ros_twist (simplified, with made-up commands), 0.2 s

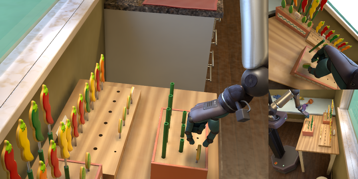R 341 379 166, 2 2 -100, 99 12 2, 11, tips 15 28 124, 15 65 125, 7 44 73, -10 40 66, -21 40 59. Base. Camera 250 1181 863, 28 -78 -56, -94 -34 2

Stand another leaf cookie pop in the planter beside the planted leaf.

twist: {linear: {x: 0.079, y: -0.024, z: 0.180}, angular: {x: 0.00, y: 0.00, z: 0.00}}
gripper: {position: 0.011}
thumb: {thumb_x: 0.000, thumb_y: 0.000, thumb_z: 0.000}
index: {index_x: 0.000, index_y: 0.000, index_z: 0.000}
middle: {middle_x: 0.000, middle_y: 0.000, middle_z: 0.006}
ring: {ring_x: 0.000, ring_y: 0.000, ring_z: 0.000}
little: {little_x: 0.003, little_y: -0.003, little_z: 0.005}
cmd_vel: {linear: {x: 0.000, y: 0.000}, angular: {z: 0.00}}
